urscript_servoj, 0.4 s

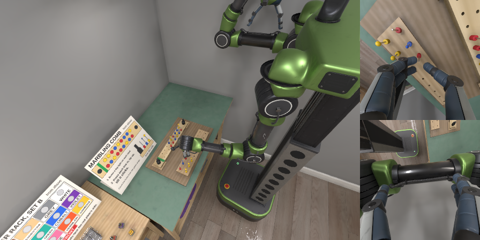R joints 0 78 130 0 112 0, 260 -219 1526, 0 0 -100, 100 0 0, 126, tips 0 -75 146, 12 74 147, -12 74 147. L joints 25 -7 108 34 -81 120, 443 321 897, 0 0 -100, 81 -59 0, 12, tips 0 15 145, 12 -14 146, -12 -14 146. Torso joints 726. Base. Camera 77 759 1898, 42 -50 -76, -83 -55 -9
servoj([-0.0064, 1.3673, 2.2649, -0.0037, 1.9530, 0.0043]) # right
rq_move(0) # right
set_thumb([0.000, -0.075, 0.146]) # right
set_index([0.012, 0.074, 0.147]) # right
set_middle([-0.012, 0.074, 0.147]) # right
servoj([0.4326, -0.1247, 1.8922, 0.6009, -1.4093, 2.0904]) # left
rq_move(230) # left
set_thumb([0.000, 0.015, 0.145]) # left
set_index([0.012, -0.014, 0.146]) # left
set_middle([-0.012, -0.014, 0.146]) # left
set_torso([0.726])
set_base([0.000, 0.000, 0.0000])

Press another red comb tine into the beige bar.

servoj([0.4314, -0.1270, 1.7773, 0.6149, -1.3127, 2.0228]) # left
rq_move(225) # left
set_thumb([0.000, 0.016, 0.145]) # left
set_index([0.012, -0.016, 0.146]) # left
set_base([0.000, 0.000, 0.0002])
